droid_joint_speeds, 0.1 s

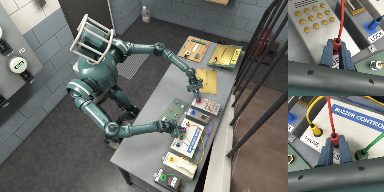R joints 77 20 -94 62 -100 26 5, 688 -24 872, 59 52 -62, 65 -76 -1, 13. L joints 73 43 -85 57 -60 35 -49, 690 265 869, 59 -51 -63, -65 -76 -1, 13. Torso joints 361. Base. Camera 776 -629 2099, -31 49 -82, 88 48 -5

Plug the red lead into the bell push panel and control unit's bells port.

[-0.11, -0.09, 0.02, -0.19, 0.10, -0.06, -0.19, 1.00, -0.07, -0.13, 0.03, -0.23, 0.04, 0.06, -0.10, 1.00, -0.002, 0.000, 0.000, 0.00]
